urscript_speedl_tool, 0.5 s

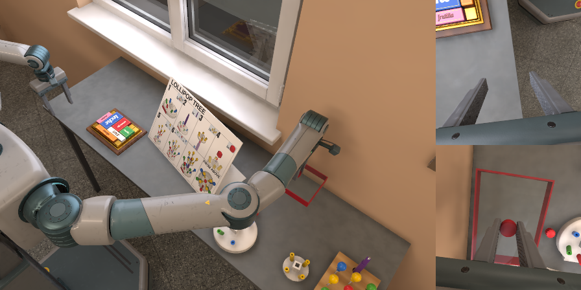R 286 1049 678, 0 100 0, -64 0 -77, 28. L -652 1110 1046, 0 100 0, -65 0 -76, 79. Base. Camera 1208, 1 80 61, 100 -1 0

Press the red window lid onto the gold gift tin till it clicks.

speedl(in_tool([-0.078, 0.055, -0.224, 0.00, 0.00, 0.00]), a=5) # right
rq_move(225) # right
speedl(in_tool([0.000, 0.000, 0.000, 0.00, 0.00, 0.00]), a=5) # left
rq_move(99) # left
set_base([0.000, 0.000, 0.000])
